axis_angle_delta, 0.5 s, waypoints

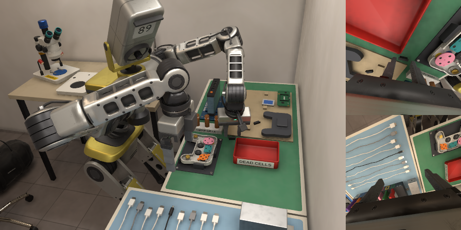R 354 -317 247, 0 0 -100, 0 100 0, 110. L 396 64 37, -9 25 -96, -94 -34 1, 38. Base. Camera 607 -848 738, -37 75 -54, 92 39 -9

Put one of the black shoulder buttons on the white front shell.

right position: 0.0 0.0 0.0
left position: -0.1 0.2 -2.1; rotation: -0.04 -0.46 -0.89 1.0
base: 0.0 0.0 0.0
